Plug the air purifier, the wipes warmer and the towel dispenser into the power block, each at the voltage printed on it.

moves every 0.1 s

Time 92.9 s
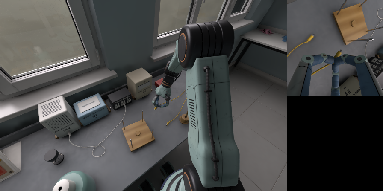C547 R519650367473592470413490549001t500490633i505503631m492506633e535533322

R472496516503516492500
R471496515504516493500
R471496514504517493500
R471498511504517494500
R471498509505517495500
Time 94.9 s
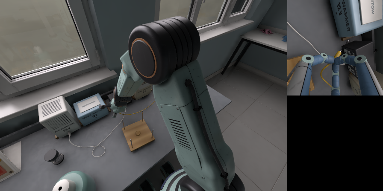C547 R453655359468590530525478594001t500490633i505503631m492506633e509527303

R468508480505515509500
R469509480505515509500
R468510480506515510500
R469513480506514510500
R471514481506513511500
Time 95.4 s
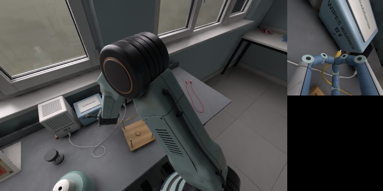C547 R436661348464580548554476581001t500490633i505503631m492506633e496532299

R474517487505511510500
R478520493504508508500
R485521501503504505500
R492518507
R497510506
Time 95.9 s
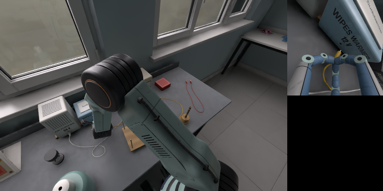C547 R427670347462573556564478573001t500490633i505503631m492506633e483543300

hold
hold
hold
hold
R496499500499500500500
R492498500499501500500
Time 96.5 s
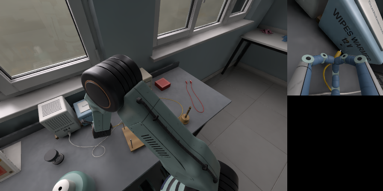C547 R426671347462574556564478573001t500490633i505503631m492506633e483544300

R491498500498501500500
R492499500
R494499502
R497501503
R499502503
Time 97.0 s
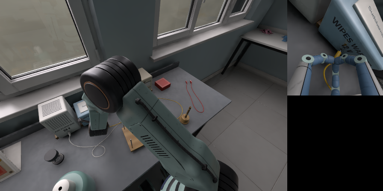C547 R423670348462575555565480573001t500490633i505503631m492506633e482544300

R499503503
R500503503500501500500
R500503502
hold
R499500502
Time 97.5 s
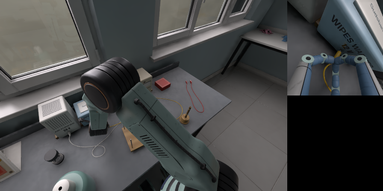C547 R423672349462575555565480573001t500490632i505503630m492506633e481546301

hold
R498500503
R497500504t500505497i496498498m507494495
Ri495498497m508494494
R498500504t500506497
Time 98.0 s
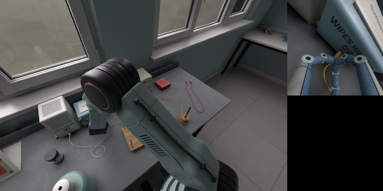C547 R422672350462575555565480573001t500490632i505502630m492506633e481546301

hold
hold
hold
R497500504t500508495i492496495m511492491
R496500506t500510494i491495493m513491489
R496500507
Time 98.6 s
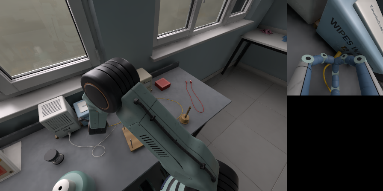C547 R421672351462575555565480573001t500490632i504502630m492506633e481546302

R496500507i491495493
R496500508
R495500510
R494500510
R495500509
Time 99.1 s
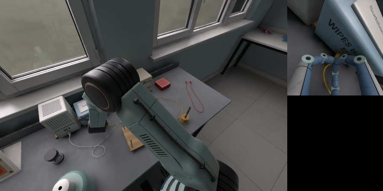C547 R421672352462575554565480573001t500490632i504502630m491506633e481547302

R494499510
R493499511
R493500511
hold
hold
R495500508
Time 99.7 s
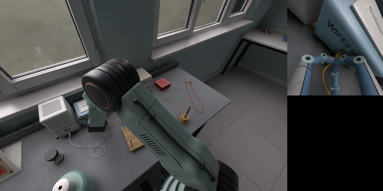C547 R420671352462575554565480573001t500490631i503502629m490506634e481547303

R496500507
R497500505
R498500503
R499500502
R500500501
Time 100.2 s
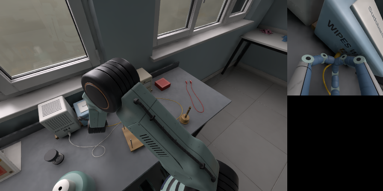C547 R421671352462575555565480573001t500490632i503502630m490506634e481547302

hold
R500500501
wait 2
Rt500508495i494496494m513492489
Rt500501497i501500498m506496493
Rt500494500i510505502m497501498
R500500501t500492501i512506503m494503499
Rt500492502i511506503m493503500
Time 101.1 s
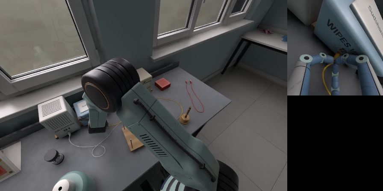C547 R421671352462575555565480573006t500487631i507504630m490506632e481547302

Rt500496501
Ri506503502m498501500
Ri506503502
Ri506503503
R500499500i507503503
Ri507503503
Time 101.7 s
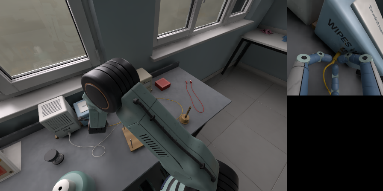C547 R421672351462575555566480573019t500482633i513508631m484509633e481547302

R500498499i507503503
R501498499i507503503
R501498499
R501498500
hold
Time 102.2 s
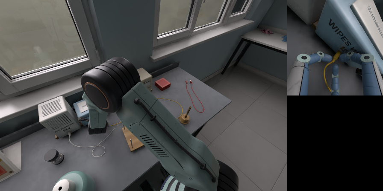C547 R421671351462574555566480573022t500482633i517510633m484509633e482546301

R500500500
Ri502501502
Ri502501501
R502496498i501501501
R505489492
R512482488i498499499
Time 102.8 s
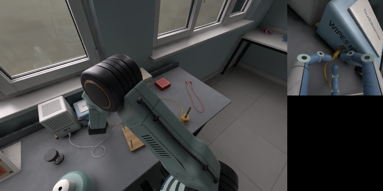C547 R423667348462574555566480573023t500482633i519511634m484509633e483543300

R519475488499501498500
R526472497495502497500i497498498
R534473511491501497500i498499499
R540478523489499498500
R542482529487497499500
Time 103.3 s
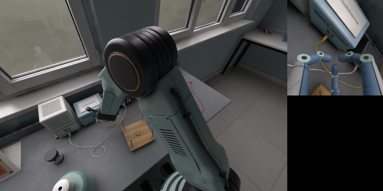C547 R440654353465582544565487575020t500482633i516509633m484509633e499529298

R539487526487497499500
R530492518490499499500
R524495513493500498500
R523496511493500497500
R529496512492500495500
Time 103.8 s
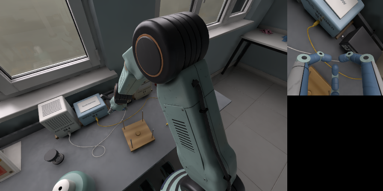C547 R456649362467590529563498578020t500482633i516509633m484509633e511524301

R540494514490501493500
R548492516488503493500
R552494514487504495500
R552496512486504497500
R552498511486505498500
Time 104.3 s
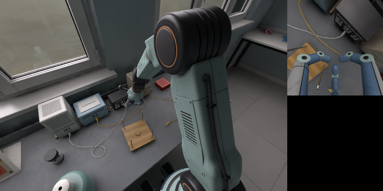C547 R480646368476597510566509574020t500482633i516509633m484509633e520523305

R553502509486505500500
R553506506486505501500
R552510501486503502500
R552513493487500502500
R550516487489498502500
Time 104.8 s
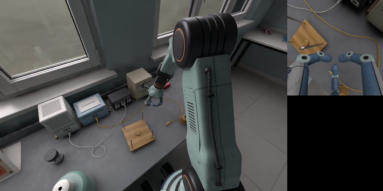C547 R512651368473595485570530565020t500482633i516509633m484509633e531528316

R548518483490496503500
R545519481491494503500
R545521480492494503500
R541523481492494504500
R535524483493495504500
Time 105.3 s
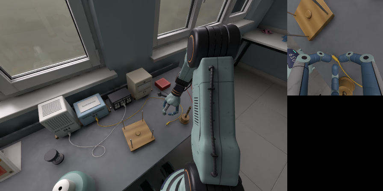C547 R536662358468589467560546566020t500482633i516509633m484509633e543536326

R526524488495496502500
R513523494498498501500
R503519498
R499510500
hold
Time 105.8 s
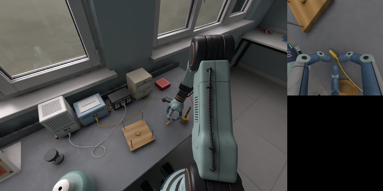C547 R541671355468587463557549566020t500482633i516509633m484509633e548543332

R500500500
hold
hold
R499505496500503500500
R498509492500506500500
R497510489500508500500
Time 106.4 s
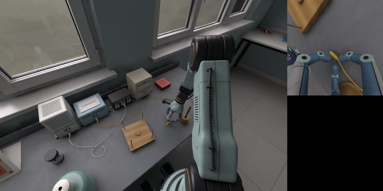C547 R541674353466587466561549562020t500482633i516509633m484509633e548544333

R497510490500508499500
R498510494
R499510498500501500500
R500508500
R500505500
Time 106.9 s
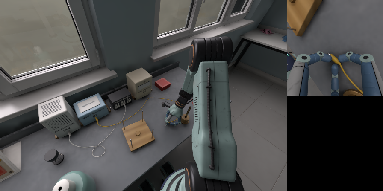C547 R540678351464588468565548559020t500481633i516508632m484508632e549545334

R500503500
Rt500505500i496499501m504499501
hold
Ri496499501m504499501
Ri500501500m504498500
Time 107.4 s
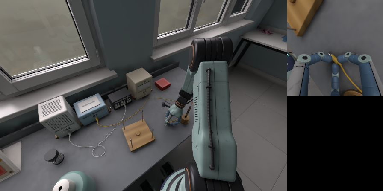C547 R540678351464587468565548559014t500483633i513507633m488507633e549546334

Rt500505500m504497500
Rm500500499
Rt500503501
Rt500503501m499501499
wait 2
Rt500502502
hold
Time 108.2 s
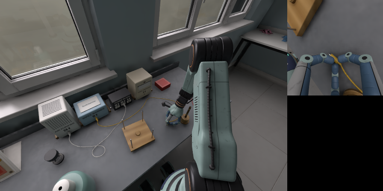C547 R540678351464587468565548559011t500489630i513508633m488507632e549546334

hold
Rt500499502
Rt500498501i497498498m503499498
Rt500500501i495497497m505497497
hold
Rt500501501m504498498
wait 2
R499501499t500503500i494497496m506497496
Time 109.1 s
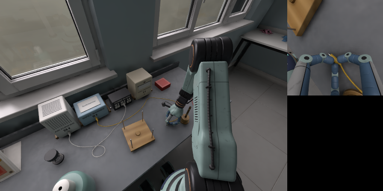C547 R540678351464588468565548559010t500488630i512507632m489506632e549546334

R500498499i494496496
R500495499
R500493500m507497495
R500491500
R500489500i494498496m506498496
